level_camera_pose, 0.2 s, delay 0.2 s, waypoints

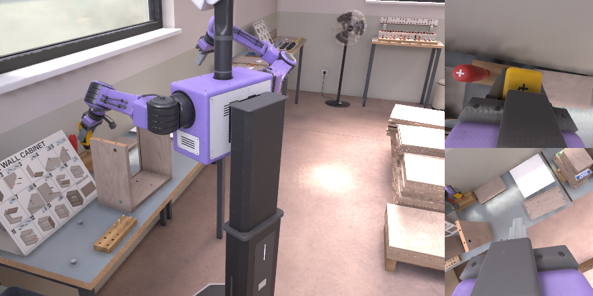R -103 397 1791, -45 82 36, 62 0 78, 0. L -614 706 1641, -51 84 17, 33 1 94, 46. Base. Camera 1663, 0 42 91, 100 -1 0
R474599698455582536562500578000 L347677660449584517533501594046 B500500500

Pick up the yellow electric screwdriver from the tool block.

R474599698455581536563500578000 L347666660449584517533501594036 B500500499
